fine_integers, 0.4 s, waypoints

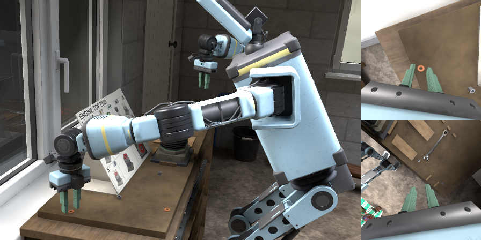R 349 -388 271, 0 0 -100, 82 -57 0, 24. L 615 489 43, 1 0 -100, -50 -87 0, 30. Base. Camera 128 1473 665, 16 -94 -29, -98 -19 7
34870,-38839,27118,-27834,-14520,30,2398,61502,48851,4335,30343,-8115,113,2977,0,0,0

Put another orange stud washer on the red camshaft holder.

34857,-38808,27106,-27832,-14521,26,2398,61488,48844,3391,30276,-8341,117,2976,6,-9,1
